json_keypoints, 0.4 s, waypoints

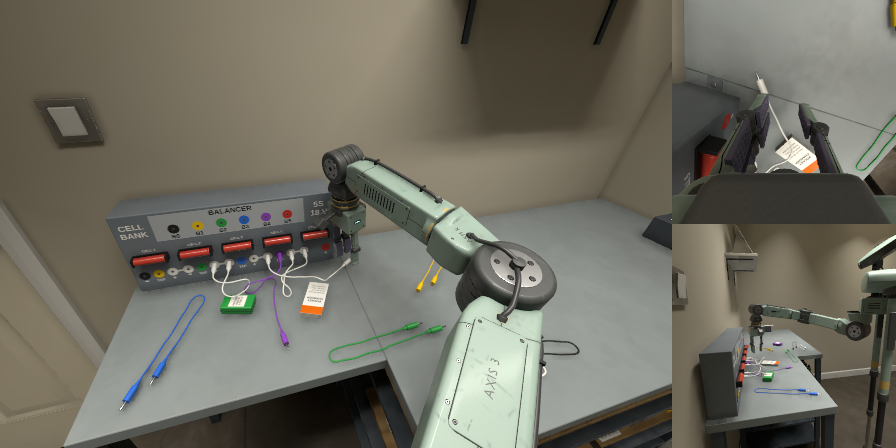R 806 148 71, 7 -6 -100, -65 -76 0, 38. Base. Camera 242 24 517, 82 23 -53, 27 -96 0
{"arm": {"points": [798.3, 154.4, 190.1, 825.5, 169.8, 70.6, 787.3, 125.7, 70.5]}, "base": [0.0, 0.0, 0.000]}

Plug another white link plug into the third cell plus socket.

{"arm": {"points": [813.4, 142.0, 191.8, 840.1, 158.1, 72.3, 803.1, 113.0, 72.2]}, "base": [0.0, -0.2, 0.000]}
